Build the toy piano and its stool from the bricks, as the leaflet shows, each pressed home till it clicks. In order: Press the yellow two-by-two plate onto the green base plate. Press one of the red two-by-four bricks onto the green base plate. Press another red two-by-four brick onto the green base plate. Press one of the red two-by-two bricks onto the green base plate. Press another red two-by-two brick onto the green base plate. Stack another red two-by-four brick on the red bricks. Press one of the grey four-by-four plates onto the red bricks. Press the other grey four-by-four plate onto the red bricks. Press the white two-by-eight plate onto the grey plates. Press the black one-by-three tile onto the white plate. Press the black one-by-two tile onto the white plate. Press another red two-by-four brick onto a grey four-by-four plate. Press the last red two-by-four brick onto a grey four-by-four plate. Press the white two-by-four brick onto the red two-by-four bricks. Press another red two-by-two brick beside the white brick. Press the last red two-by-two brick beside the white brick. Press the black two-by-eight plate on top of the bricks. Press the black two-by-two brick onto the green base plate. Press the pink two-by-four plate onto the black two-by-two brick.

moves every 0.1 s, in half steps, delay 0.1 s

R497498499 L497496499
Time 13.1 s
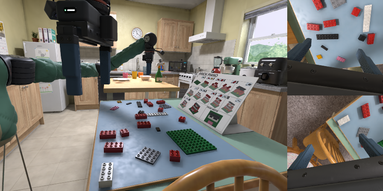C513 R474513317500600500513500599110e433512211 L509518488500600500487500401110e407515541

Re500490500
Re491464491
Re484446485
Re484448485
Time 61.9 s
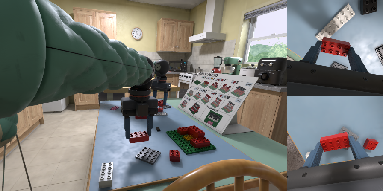C513 R496561356500600500596500528062e450495239 L526560454500600500423500563062e424524530

L528492411500462500500
L529494408502460499500e573510436
L528494411502460499500e569508436
L527494409500460500500e564510435
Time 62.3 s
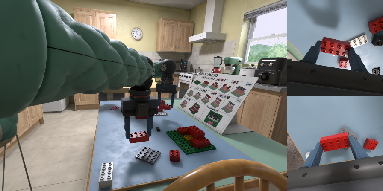C513 R496560356500600500596500528062e450495239 L532560436500600500408500539062e437526519

L527494409499462498500e566512430
L528494411499462498500e562512430
L528494411500460500500e562512426
L529494413500460500500e557510426
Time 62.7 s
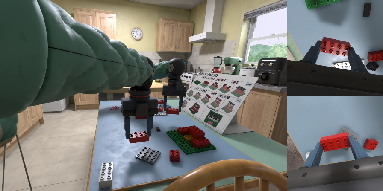C513 R496561356500600500596500528062e450495239 L538559418500600500401500512062e449527507

L528496411499462498500e557512421
L527498414499462498500e555510420
L524506422500464500500e547512426
L520512435500468500500
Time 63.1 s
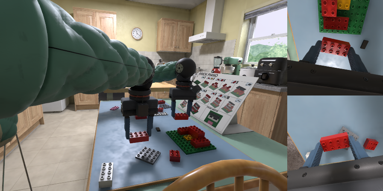C513 R496561356500600500596500528062e450495239 L544559400500600500401500484062e459529493

L511518455499478498500
L504518476499490498500
L500510491
hold
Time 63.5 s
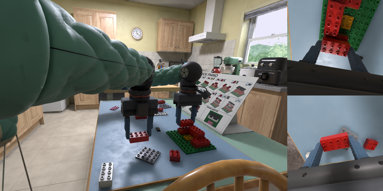C513 R496561356500600500596500528062e450495239 L547564392500600499404500471062e463531485

hold
L499504494502498499500
L501512488
R499496498 L501510488
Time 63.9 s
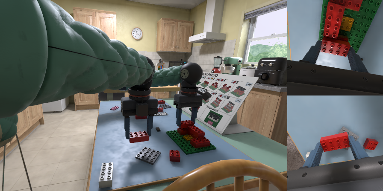C513 R496560356500600500596500528062e450495239 L547565391500600500404500471062e463531485

L498502492
L499498498
L501498502
L496496502
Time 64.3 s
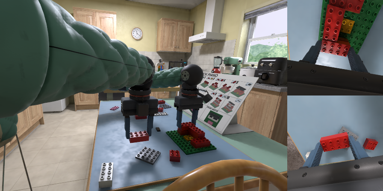C513 R496560356500600500596500528062e450494239 L547566390500600500404500471062e464532483

L493498499
L495510498
L499520498
L499524498
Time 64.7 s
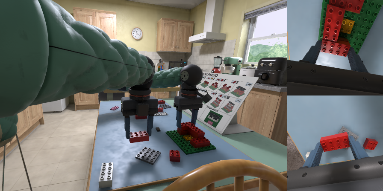C513 R496560356500600500596500528062e450494239 L547566391501600500404501471062e464532484

L499526498
L499512498
L499500498
L499496498
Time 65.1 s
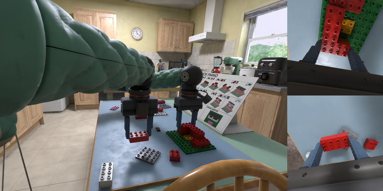C513 R496560356500600500596500528062e450495239 L547567391500600500404500471062e464533483

hold
hold
hold
hold
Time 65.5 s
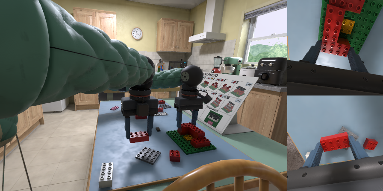C513 R496560356500600500596500528062e450495239 L547567391500600500404501471062e464533484

hold
L497498499
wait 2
L497498499501500502514
L497498499501500502509
hold
L497498499500500500500
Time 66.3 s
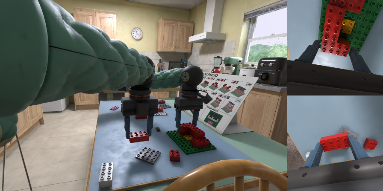C513 R496560356500600500596500528062e450494239 L547567391500600500404500471072e464533483

R507496501 L497486499
R523494502 L497470504
R543494506 L496456520500504500500
R561492511 L494450547500512500500e491476522
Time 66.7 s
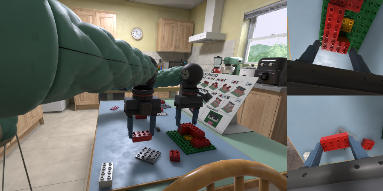C513 R500560357500600500596500528062e450495240 L547564391500600500404500471071e464532484

R571490514 L492456575500522500500
R574488515 L490474589500530500500
R577490512499500498500 L487492597500536500500
R575490513 L489502596500540500500
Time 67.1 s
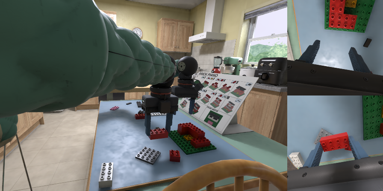C513 R515559360499600500596501528062e454495247 L546557407500600500401500487071e459527493

R577490512 L490504598500540500500
R575490513 L488506595500538500500e463498547
R577490512 L488504599500538500500e459496549
R573490513 L489504596500538500500e461498543
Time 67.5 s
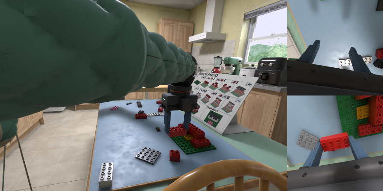C513 R531557362499600500596501528062e458496257 L545559428500600500401500516071e450527506

R573492513499498498500 L490504598502538499500
R575498513 L490504598502540499500
R570508511 L489504596500540500500
R561524511 L488504599500540500500
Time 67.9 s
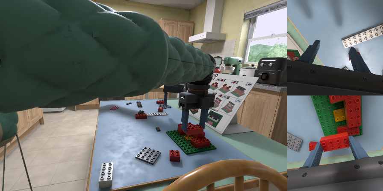C513 R547557365499600499596501529062e461497269 L543561448500600500409500542071e440526516

R544530508 L488506599500538500500
R521528503 L489506596502538499500e468498526
R505518497 L488506595502538499500e471496523
R498508496502500499500 L488506595500538500500e471494523
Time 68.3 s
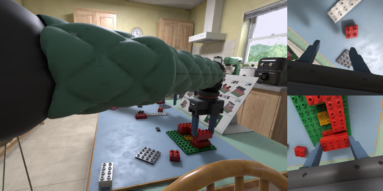C513 R555563366500600499596500529062e463501277 L542563469500600500424500566071e431525525

L488512590500538500500
L491518578502536499500
L494520556502528499500
L495520531500516500500
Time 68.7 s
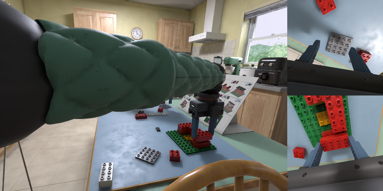C513 R555564366500600500596500529062e463502277 L540566486500600500444500583071e423524531

L496514511
L498506501
hold
hold
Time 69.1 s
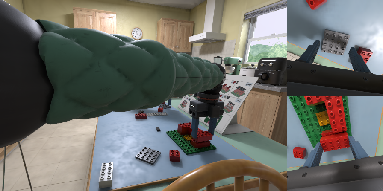C513 R555564366500600500596500529062e463502277 L540569489500600500448500585071e421524532

hold
R495504504 L497504499
R495510507500498500500 L499514498
R495508509 L499520498
R498500505 L499516498
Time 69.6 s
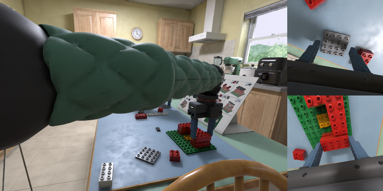C513 R554565367500600500595500530062e463503278 L540572489500600500448500585071e421525532

R496498500 L497506499
R494498496 L497498499500500500460
R497498495 L497494499500500500460
R501498497 L498494496500500500460
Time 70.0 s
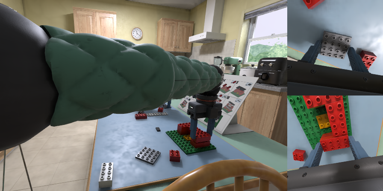C513 R554566368500600500596500530062e463503278 L540574489500600500448500585057e421526532

R500498500 L499496498502500499490
R496500500 L499496498502500499490
R496510500 L497496499500500500490
R497522499
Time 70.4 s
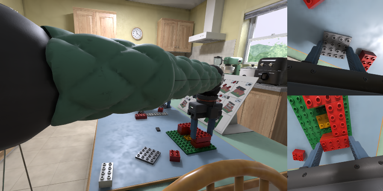C513 R554566368500600500595500530062e464503278 L540574489500600501448499585056e421526532

R497526499
hold
R497510499
R496500497
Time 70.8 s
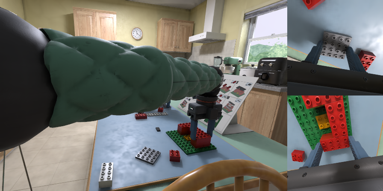C513 R554567368500600500595500530062e464504278 L540574489500600500448500585056e421526532

R496498497
hold
hold
hold
hold
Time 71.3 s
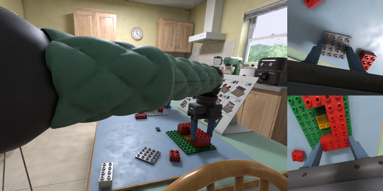C513 R554567368500600500595500530062e464504278 L540574489500600500448500585056e421526532

L496494497
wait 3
R497498499500500500514
R497498499500500500509
hold
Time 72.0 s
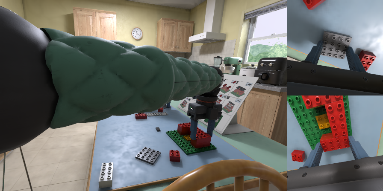C513 R554567368500600500595500530062e464504278 L540574489500600500448500585056e421526532

hold
hold
hold
R495486498 L498486496
R494470496e502492519 L499470494
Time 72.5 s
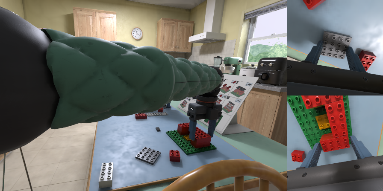C513 R554567368500600500595500530071e464504278 L540574489500600500448500585056e421526532

R483452493500498500500e499478507 L500452478
R464438486500490500500e497476488 L501440453500502500500
R440448478500480500500e490482461 L504446425500504500500
R422470471500470500500 L507458403500506500500
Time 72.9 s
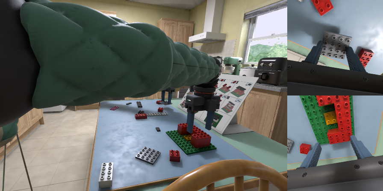C513 R549557366500600500594500534071e462498274 L541565483500600500449500586056e423524531

R411496468501464502500 L508474396500508500500
R407514469501460502500 L507486395500508500500
R410520470501460502500 L508490396500506500500e557508452
R408522471499458503500 L507490395500508500500e558506450
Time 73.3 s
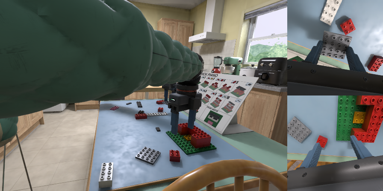C513 R532557360501600500582499557071e458496259 L542560462500600500453500588056e431524524

R410522470499460503500 L506486397500508500500e557506448
R410524470500460500500 L505488395499508498500e556508446
R417526471500462500500 L507488395499506498500e560508440
R428530475501462502500 L508490392500508500500e562506435
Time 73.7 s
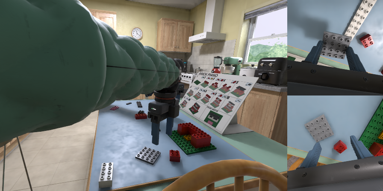C513 R514562355501600500562500578071e453498245 L543559440500600500458500591056e441524516

R449532482499470503500 L508490396500508500500
R469528491 L508490394500508500500
R485518496501494502500 L508488396500506500500
L507488395500508500500
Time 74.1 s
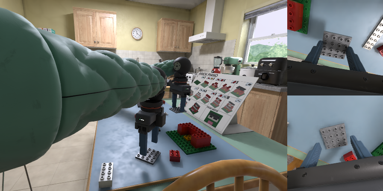C513 R505569352500600499549500587071e451501239 L545557419500600500463500593056e451525504

L505488395499508498500
L507490395499508498500e548502425
L505498404500506500500e545500427
L506504415500506500500
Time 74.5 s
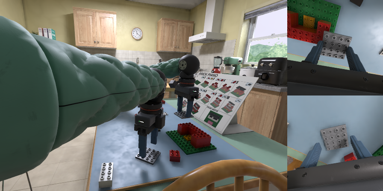C513 R505569352500600500548500588071e450502238 L547556398500600500468500595056e461525491

L503512441500506500500
R498498501 L500516464
L499514485
hold
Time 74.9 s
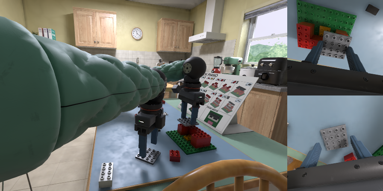C513 R505569352500600500548500588071e450502238 L547559387500600500471500596056e466526481

hold
hold
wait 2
L497498499
hold
